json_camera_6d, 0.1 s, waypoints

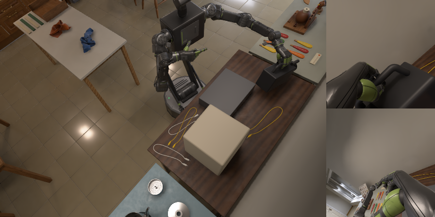R 211 -385 1294, 65 -67 36, 76 50 -42, 72, tips 15 -12 123, 15 106 124, 6 44 75, -10 40 67, -21 39 60. L 842 -299 1501, 16 85 51, -36 -43 83, 0, tips 17 -50 120, 22 -56 124, 5 -43 121, -12 -46 120, -27 -58 108. Base. Camera 1501, -14 -48 -87
{"right": {"position": [0.211, -0.385, 1.294], "rotation": [-0.100, -0.548, -0.830, 0.757, 0.500, -0.421], "gripper": 0.072, "thumb": [0.015, -0.012, 0.123], "index": [0.015, 0.106, 0.124], "middle": [0.006, 0.044, 0.075], "ring": [-0.010, 0.040, 0.067], "little": [-0.021, 0.039, 0.060]}, "left": {"position": [0.842, -0.299, 1.501], "rotation": [-0.919, 0.314, -0.240, -0.363, -0.430, 0.827], "gripper": 0.000, "thumb": [0.017, -0.050, 0.120], "index": [0.022, -0.056, 0.124], "middle": [0.005, -0.043, 0.121], "ring": [-0.012, -0.046, 0.120], "little": [-0.027, -0.058, 0.108]}, "base": [0.000, 0.000, 0.000]}

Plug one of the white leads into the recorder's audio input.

{"right": {"position": [0.210, -0.385, 1.294], "rotation": [-0.103, -0.549, -0.830, 0.756, 0.499, -0.424], "gripper": 0.072, "thumb": [0.015, -0.012, 0.123], "index": [0.015, 0.106, 0.124], "middle": [0.006, 0.043, 0.075], "ring": [-0.010, 0.040, 0.067], "little": [-0.021, 0.039, 0.060]}, "left": {"position": [0.840, -0.307, 1.486], "rotation": [-0.915, 0.322, -0.242, -0.367, -0.420, 0.830], "gripper": 0.001, "thumb": [0.023, -0.086, 0.093], "index": [0.020, -0.032, 0.111], "middle": [0.005, -0.037, 0.117], "ring": [-0.011, -0.042, 0.118], "little": [-0.027, -0.058, 0.108]}, "base": [0.000, 0.000, 0.000]}
